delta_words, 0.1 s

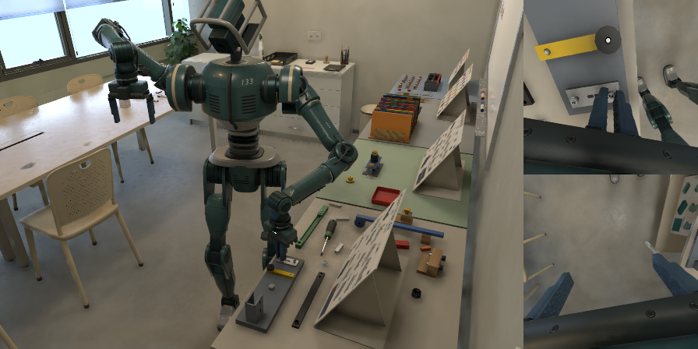R -421 439 1252, 0 100 0, 98 0 -18, 110. L 35 885 1107, 1 100 1, -67 0 74, 10. Base. Camera 925, -2 46 89, 100 3 0

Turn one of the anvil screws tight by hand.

R near 1 tipaway 0 L left 2 down 1 near 2 cw 29 tipleft 1 close 10 B500500500
